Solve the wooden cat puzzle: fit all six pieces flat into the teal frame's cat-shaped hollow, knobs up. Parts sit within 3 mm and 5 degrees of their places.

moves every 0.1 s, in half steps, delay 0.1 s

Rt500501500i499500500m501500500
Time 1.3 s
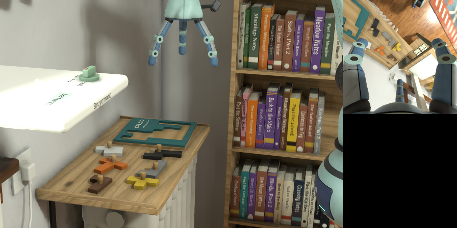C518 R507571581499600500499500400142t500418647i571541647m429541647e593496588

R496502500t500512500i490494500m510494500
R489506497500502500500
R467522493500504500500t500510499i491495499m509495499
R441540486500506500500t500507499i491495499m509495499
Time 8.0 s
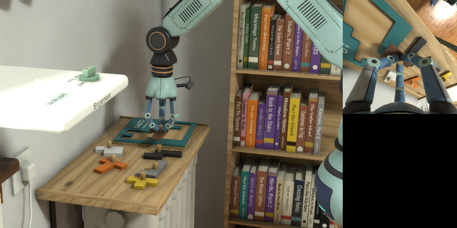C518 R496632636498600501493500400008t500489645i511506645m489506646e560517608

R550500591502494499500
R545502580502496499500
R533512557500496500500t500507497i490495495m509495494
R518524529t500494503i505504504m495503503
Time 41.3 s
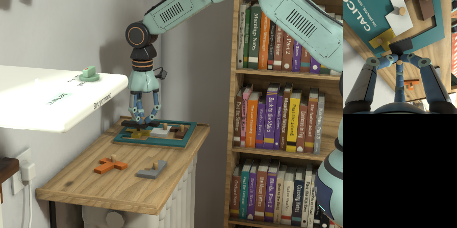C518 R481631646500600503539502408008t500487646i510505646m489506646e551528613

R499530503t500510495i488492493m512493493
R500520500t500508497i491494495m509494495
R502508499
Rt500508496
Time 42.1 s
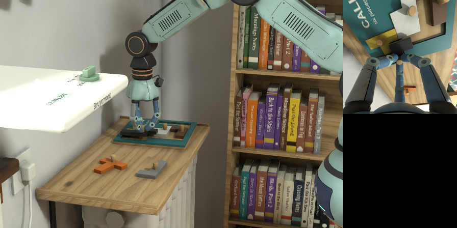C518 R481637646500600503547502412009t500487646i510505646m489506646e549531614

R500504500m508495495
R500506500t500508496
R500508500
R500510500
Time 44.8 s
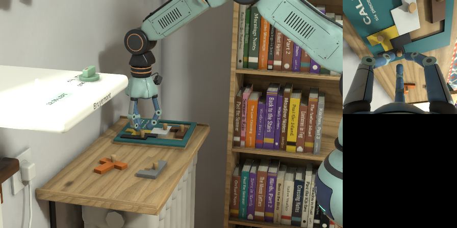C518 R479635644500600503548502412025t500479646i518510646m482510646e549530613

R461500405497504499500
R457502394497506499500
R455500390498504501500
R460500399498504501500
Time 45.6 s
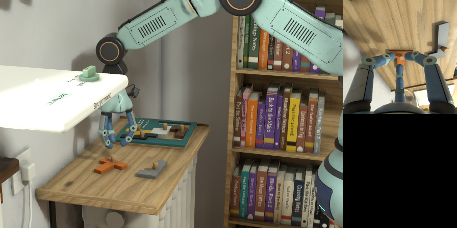C518 R463634605500600501543501410026t500479646i518510646m482510646e542535596

hold
hold
hold
hold
R500506500
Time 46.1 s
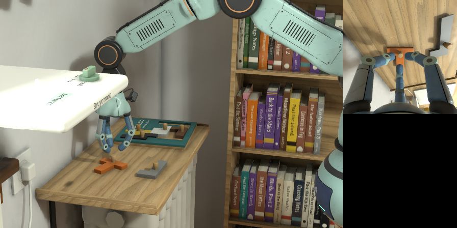C518 R463636603500600500543500410026t500479646i518510646m482510646e541537595

R502512499
R502524499
R500532500
R500530500
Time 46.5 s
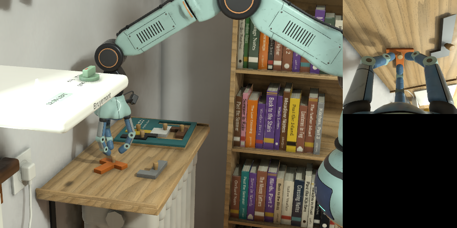C518 R463639603500600500543500410026t500479646i518510646m482510646e540537595

R500518500
hold
hold
R500500500t500505500i496498500m505498500
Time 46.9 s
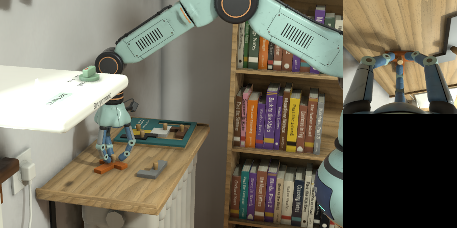C518 R463643603500600500543500410026t500479646i518510646m482510646e539540595

Rt500501500i499499500m502499500
Rt500506498i492496497m508496497
Rt500504500i496498500m504498500
hold
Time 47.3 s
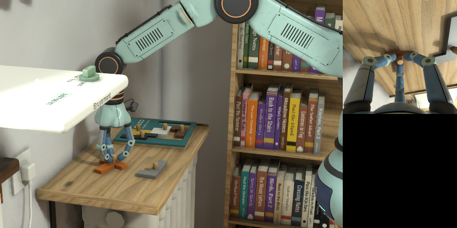C518 R463643603500600500543500410016t500483645i514508645m486508645e539540595

Ri499499502m502499502
Rt500503501i497498501m503498501
Rt500504498i494497497m506496497
Rt500509495i488493492m512493492
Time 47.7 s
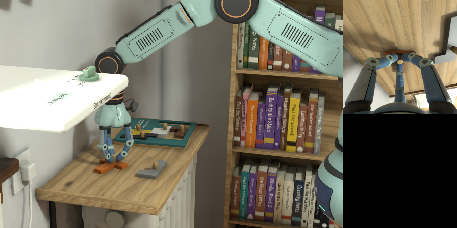C518 R463643603500600500543500410011t500486647i512507647m488507647e539540595

Rt500510495i487493492m513492491
Rt500508496i489494494m511494493
Rt500510494i487493492m514493491
Rt500511494m514492491
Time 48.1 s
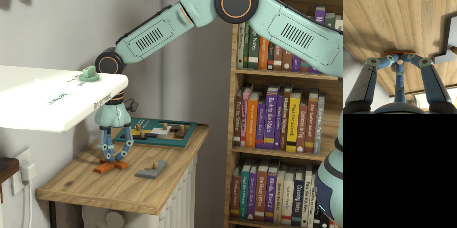C518 R463643603500600500543500410008t500487646i511506646m490506646e539540595

Ri486492491
Rt500511494i485491490m515491490
R500498500t500512494i484491490m516491490
R500492500
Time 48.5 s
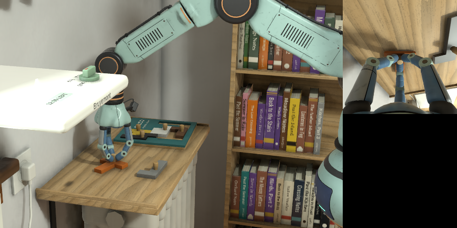C518 R463643603500600500543500410008t500488645i511506645m490506646e539540595

R500482500
R500462500
R500444500500502500500
R506450506500512500500
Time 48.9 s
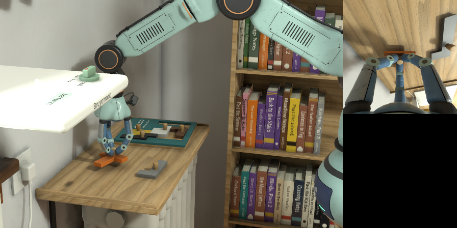C518 R463637603500600500543500410008t500488645i511506645m490506646e540537595

R510464515500524500500
R520482525501542497500
R529494534501562497500
R534500543500574500500
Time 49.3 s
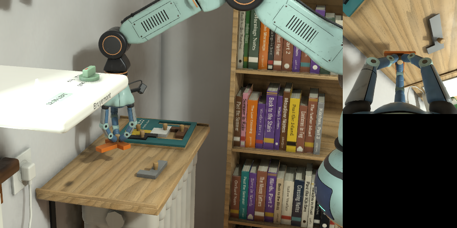C518 R466630607500600500519500402008t500488645i511506645m490506646e544532596

R537500548500578500500
R539500547502578499500
R538498546502580499500
R538500546502580499500
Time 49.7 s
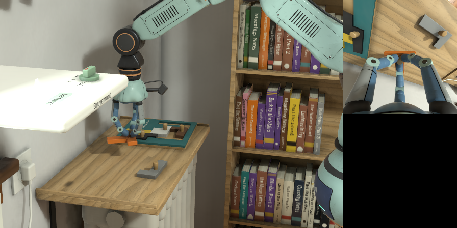C518 R475630618500600501460500408008t500488645i511506645m490506646e549527600

R538500546502580499500
R538500546502580499500
R539498547500582500500
R538500546500580500500
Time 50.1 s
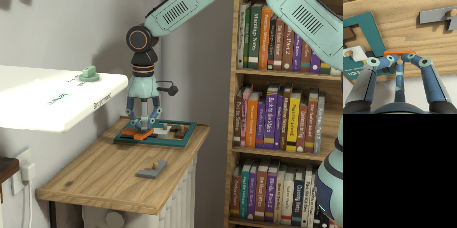C518 R483630628500600501414501449008t500488645i511506645m490506646e553523604

R536500547502578499500
R537500548502580499500
R538500546503580501500
R538500546503580501500
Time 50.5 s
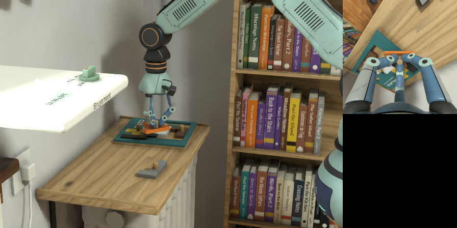C518 R492631638500600501400500507008t500488645i511506645m490506646e557520608

R538500546500578500500
R532502539500566500500
R525508530502552499500
R514522518502532499500
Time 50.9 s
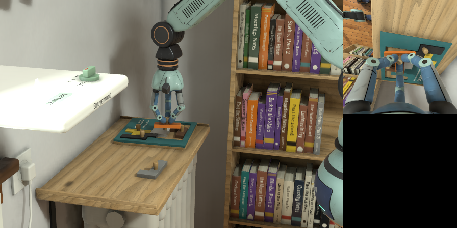C518 R499631647500600501419499558008t500488645i511506645m490506646e561518612

R507534510500516500500
R502530504500506500500
R501518502
R500508500
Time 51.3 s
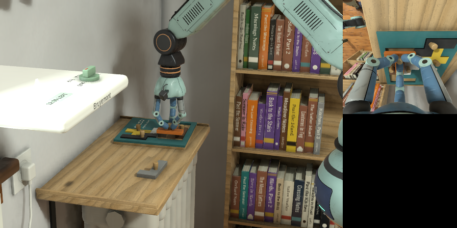C518 R501637649501600501426500567008t500488645i511506645m490506646e559520614

hold
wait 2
R499502498
R499504498501498502500
R499506498
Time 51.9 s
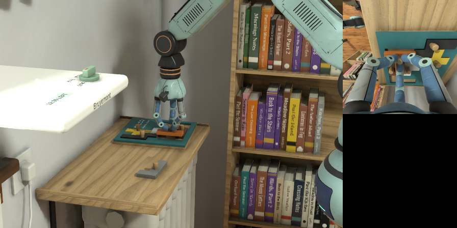C518 R501638649501600502426499567008t500488645i511506645m490506646e559520614

R500508500500500500500
R500510500
R500510500
R500510500
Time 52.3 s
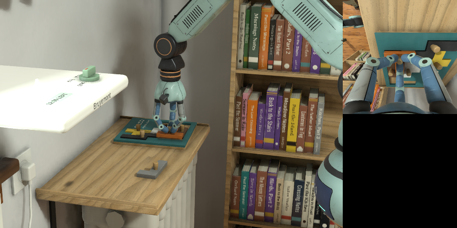C518 R501639649500600502425499567008t500488645i511506645m490506646e558521615

R500510500
R500508500t500513493i485491491
hold
R500502500
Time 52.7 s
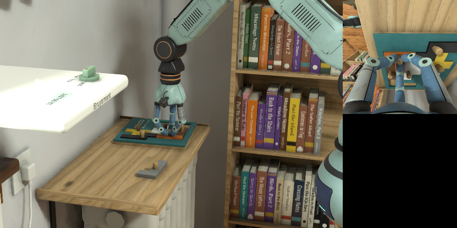C518 R501642649500600502425499567008t500488645i511506645m490506646e557522615

hold
hold
Rt500507497i492495496m508495496
Rt500501500i499500500m501500500
Rt500498500i502501500m498501500
Rt500497500i503502500m497502500
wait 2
Rt500499500m498501500
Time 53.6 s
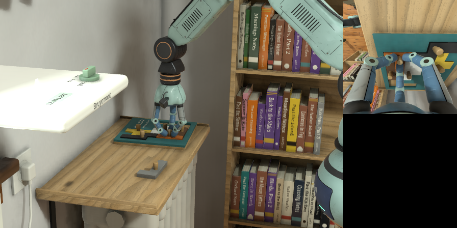C518 R501642649500600502425499567015t500485646i514508646m487508646e557522615

Rt500498500i501501500m498501500
R500496500t500498501i502501501
R500488500t500498501
R501474497t500496501i504502501m496502501
R499462494500498500500i503502500
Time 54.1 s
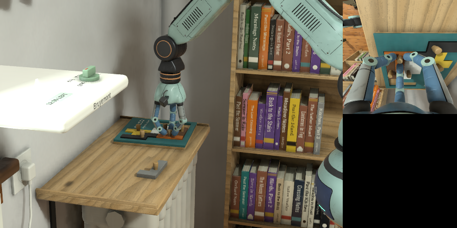C518 R501640649500600502425499567020t500482646i516509647m485509646e558521615

R496466475500492500500t500497500
R492480450500484500500m499501500
R488492422499478498500
R486498401497470499500
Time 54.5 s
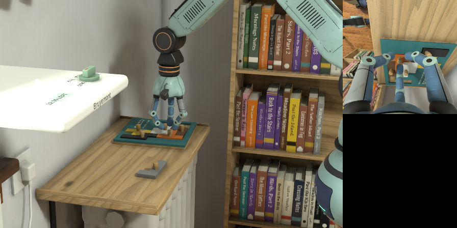C518 R499634641500600502420499560026t500479647i518511646m482511647e560518611

R482500389497466499500
R482500385497466499500
R481500383498466501500
R483500387498466501500
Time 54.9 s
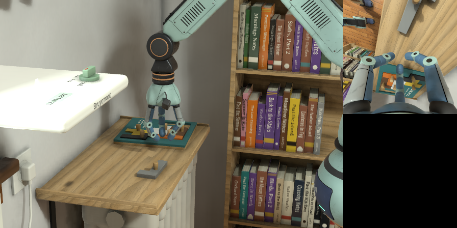C518 R495634617500600501408500538026t500479647i518511646m482511647e560516601

R484502393497468499500
R486502410497472499500
R489506433498480501500
R494510463498490501500
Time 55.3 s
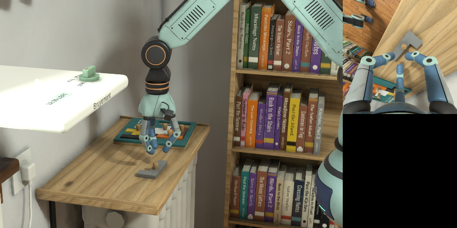C518 R492634595500600501401500516026t500479647i518511646m482511647e558516592

R496510484
R498506496498498501500
hold
R500500500500500500500
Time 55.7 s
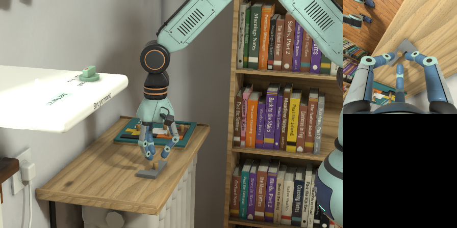C518 R491636591500600500401500513026t500479647i518511646m482511647e557517590

hold
hold
R502506499
R501514497
R499524498
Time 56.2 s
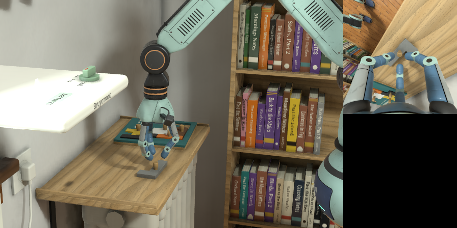C518 R491636591500600500401500513026t500479647i518511646m482511647e557517590

R500532500
R500528500
R500518500
hold
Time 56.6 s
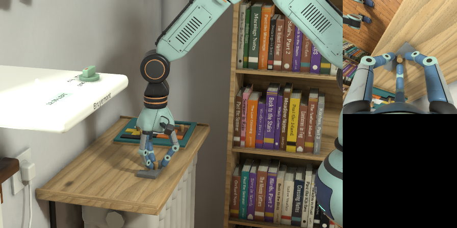C518 R491642591500600500401500513026t500479647i518511646m482511647e554520590

R500502500
Rt500506500i495497500m505497500
Rt500510500i492495500
Rt500505500i496497500
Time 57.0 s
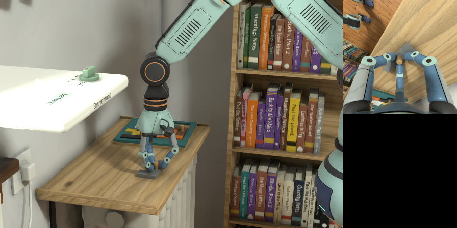C518 R491643591500600500401500513022t500481647i516510647m484510647e553520590

Rt500505500i495497500m505497500
Rt500502499i497498499m503498499
Rt500508497i490495495m510494495
Rt500512493i484491490m515491490
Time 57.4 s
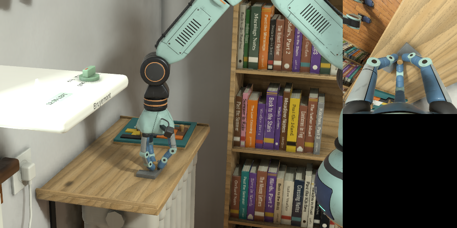C518 R491643591500600500401500513011t500487647i512507647m488507647e553520590

Ri485492491
Rt500510495i487493492m513493492
hold
Rt500510495i487492492m514492492
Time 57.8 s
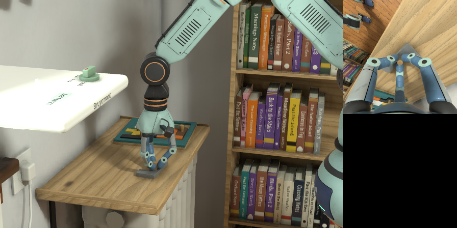C518 R491643591500600500401500513008t500489646i510506646m489507646e553520590

R500498500
R500492500
R500480500
R500460500
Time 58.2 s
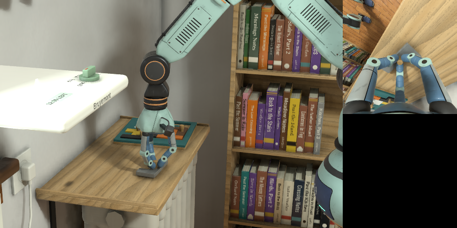C518 R491642591500600500401500513008t500488646i510506646m489506646e554520590

R501446502500498500500
R503450514500492500500
R505466531499484498500i487493492m513493492
R509482561499468498500
